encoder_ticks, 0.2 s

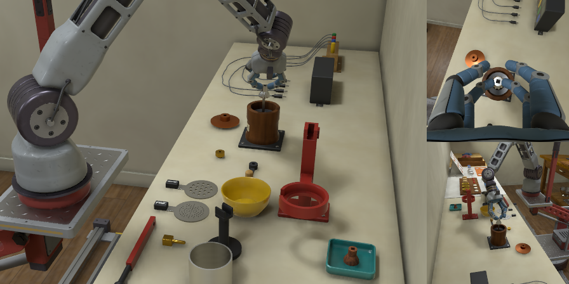R joints -40 35 99 59 42 -17, 675 525 1009, -15 63 -77, 97 22 -1, 26, tips 19 -21 147, 18 21 147, -18 14 145, -18 -14 145. Torso joints 435. Camera 855 -997 1619, -19 86 -47, 98 21 0
1595,2452,3175,2720,2529,1852,26,19,-21,147,18,21,147,-18,14,145,-18,-14,145,435

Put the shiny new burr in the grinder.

1595,2456,3177,2726,2525,1843,26,19,-21,147,18,21,147,-18,-5,136,-18,5,136,435
